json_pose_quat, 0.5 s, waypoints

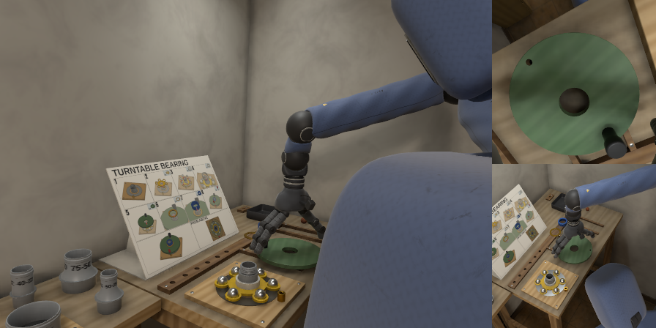R 678 -88 40, -1 0 -100, -17 99 0, 152, tips 0 -119 157, 15 119 160, -15 117 161. Base. Camera -158 345 417, 94 -32 -15, -32 -95 4
{"arm": {"position": [0.678, -0.088, 0.040], "rotation": [0.003, 0.085, -0.996, 0.001], "gripper": 0.152, "thumb": [0.000, -0.119, 0.157], "index": [0.015, 0.119, 0.160], "middle": [-0.015, 0.117, 0.161]}, "base": [0.000, 0.000, 0.000]}

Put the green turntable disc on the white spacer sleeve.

{"arm": {"position": [0.677, -0.089, 0.014], "rotation": [0.002, 0.084, -0.996, 0.001], "thumb": [0.000, -0.120, 0.156], "middle": [-0.015, 0.118, 0.160]}}
